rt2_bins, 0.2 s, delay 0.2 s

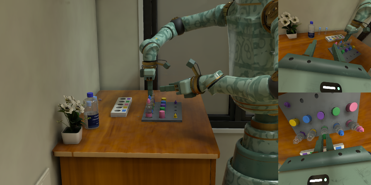R 473 -233 99, -1 0 -100, 20 98 0, 10. L 442 77 197, 70 -68 -21, -70 -71 -1, 52. Base. Camera 666 1384 520, -8 -96 -25, -100 9 -2

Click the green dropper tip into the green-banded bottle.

0 128 128 122 128 128 128 238 128 128 128 128 128 128 135 128 128 128
